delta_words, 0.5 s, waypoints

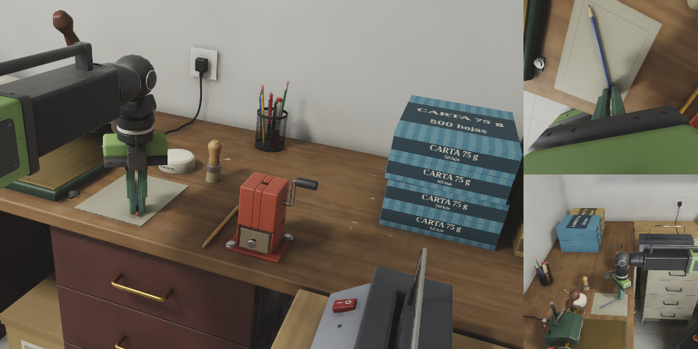R -203 479 843, -1 100 4, 96 0 28, 6. Camera 496, 3 42 91, 100 -8 0

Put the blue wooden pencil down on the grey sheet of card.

R up 5 tipaway 0 open 26
